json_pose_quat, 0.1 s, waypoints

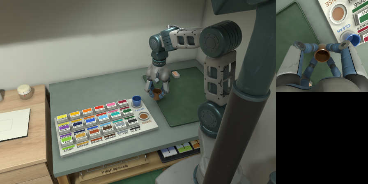R 523 -5 84, 1 -1 -100, 97 23 1, 39, tips 0 -28 158, 28 0 157, 0 31 157, -29 0 157. Base. Camera -250 427 774, 72 -31 -62, -39 -92 0
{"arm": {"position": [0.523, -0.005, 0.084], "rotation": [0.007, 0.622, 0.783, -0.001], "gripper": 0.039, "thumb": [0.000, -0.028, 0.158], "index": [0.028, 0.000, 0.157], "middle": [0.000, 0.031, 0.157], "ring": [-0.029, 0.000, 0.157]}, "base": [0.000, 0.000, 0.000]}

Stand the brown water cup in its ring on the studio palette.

{"arm": {"position": [0.468, 0.081, 0.082], "rotation": [0.001, 0.618, 0.786, 0.004], "gripper": 0.026, "thumb": [0.000, -0.014, 0.153], "index": [0.011, 0.000, 0.150], "middle": [0.000, 0.012, 0.150], "ring": [-0.010, 0.000, 0.150]}}
